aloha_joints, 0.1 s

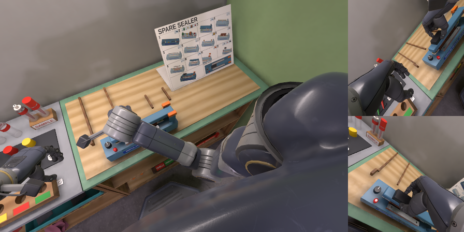R joints -27 15 -18 111 -20 -97 36, 407 2 143, -1 0 -100, 100 2 -1, 14, tips 15 26 124, 15 65 125, 7 44 63, -10 43 56, -22 42 51. L joints 92 68 -101 133 54 -62 21, 362 224 186, 0 -1 -100, -93 38 0, 38, tips 15 -21 124, 24 -74 125, 6 -73 125, -10 -40 66, -21 -39 59. Torso joints 617. Base. Head -30 60. Camera 90 -32 681, 43 -25 -87, -50 -87 0
[1.611, 1.194, -1.763, 2.313, 0.948, -1.076, 0.371, 0.39, 0.015, -0.021, 0.124, 0.024, -0.074, 0.125, 0.006, -0.073, 0.125, -0.010, -0.040, 0.066, -0.021, -0.039, 0.059, -0.471, 0.266, -0.306, 1.932, -0.352, -1.700, 0.636, 0.14, 0.015, 0.026, 0.124, 0.015, 0.065, 0.125, 0.007, 0.044, 0.063, -0.010, 0.043, 0.056, -0.022, 0.042, 0.051, 0.617, 0.000, 0.000, 0.000, -0.524, 1.046]

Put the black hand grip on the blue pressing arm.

[1.611, 1.194, -1.763, 2.313, 0.948, -1.076, 0.371, 0.39, 0.015, -0.020, 0.124, 0.024, -0.074, 0.125, 0.006, -0.073, 0.125, -0.010, -0.040, 0.065, -0.021, -0.039, 0.059, -0.471, 0.264, -0.306, 1.930, -0.352, -1.697, 0.636, 0.00, 0.015, 0.029, 0.124, 0.016, 0.062, 0.125, 0.007, 0.045, 0.063, -0.010, 0.043, 0.056, -0.021, 0.041, 0.051, 0.617, 0.000, 0.000, 0.000, -0.524, 1.046]
